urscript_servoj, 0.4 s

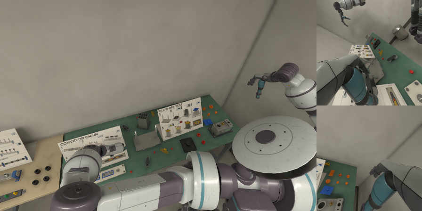R joints 109 57 -53 113 -107 100 -132, 667 -276 1340, 0 0 -100, 100 0 0, 119, tips 21 -14 152, 30 130 154, 6 130 155. L joints 58 133 -84 115 3 45 32, 282 663 1051, 41 10 -91, -44 89 -11, 50, tips 22 -9 154, 22 -102 155, 8 -56 78. Torso joints 495. Base. Camera -167 371 2012, 68 3 -73, 6 -100 1
servoj([1.9026, 0.9943, -0.9187, 1.9741, -1.8731, 1.7533, -2.3073]) # right
rq_move(0) # right
set_thumb([0.021, -0.014, 0.152]) # right
set_index([0.030, 0.130, 0.154]) # right
set_middle([0.006, 0.130, 0.155]) # right
servoj([1.0142, 2.3246, -1.4603, 2.0088, 0.0536, 0.7875, 0.5540]) # left
rq_move(148) # left
set_thumb([0.022, -0.009, 0.154]) # left
set_index([0.022, -0.102, 0.155]) # left
set_middle([0.008, -0.056, 0.078]) # left
set_torso([0.495])
set_base([0.000, 0.000, 0.0000])

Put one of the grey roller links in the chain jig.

servoj([1.8993, 0.9949, -0.9208, 1.9739, -1.8749, 1.7514, -2.3080]) # right
servoj([1.1255, 2.2945, -1.6884, 1.9482, -0.0110, 0.7702, 0.3579]) # left
rq_move(181) # left
set_thumb([0.023, -0.030, 0.152]) # left
set_index([0.024, -0.081, 0.153]) # left
set_torso([0.496])
